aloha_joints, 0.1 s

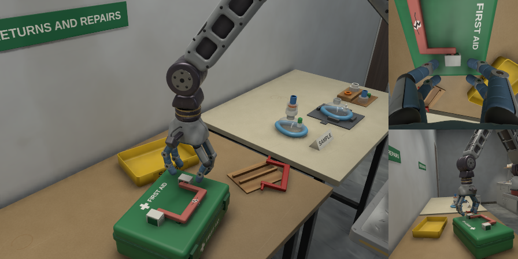R joints -29 39 105 1 36 11, 730 267 120, -1 0 -100, 95 31 -1, 53, tips 18 -35 146, 18 35 146, -18 35 146, -18 -35 147. Torso joints 472. Camera 234 759 627, 61 -63 -49, -72 -70 0
[-0.505, 0.685, 1.838, 0.009, 0.626, 0.184, 0.42, 0.018, -0.035, 0.146, 0.018, 0.035, 0.146, -0.018, 0.035, 0.146, -0.018, -0.035, 0.147, 0.472]

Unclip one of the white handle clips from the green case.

[-0.506, 0.706, 1.840, 0.009, 0.602, 0.184, 0.26, 0.018, -0.024, 0.146, 0.018, 0.023, 0.147, -0.018, 0.023, 0.147, -0.018, -0.023, 0.147, 0.472]
